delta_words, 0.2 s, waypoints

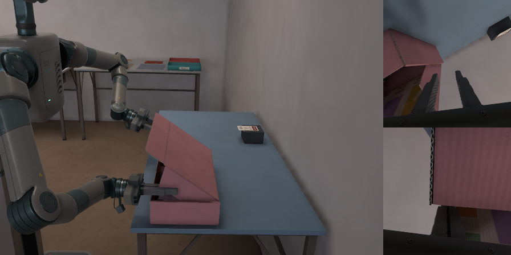R -44 620 1045, 100 0 -4, 4 -8 100, 3. L -107 591 1557, 94 31 -15, 25 -31 92, 39. Base. Camera 752, 1 34 94, 100 -3 0

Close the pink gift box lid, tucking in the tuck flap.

R down 1 tipleft 1 open 1 L right 10 up 19 away 7 tipaway 8 cw 6 tipleft 5 B500500500
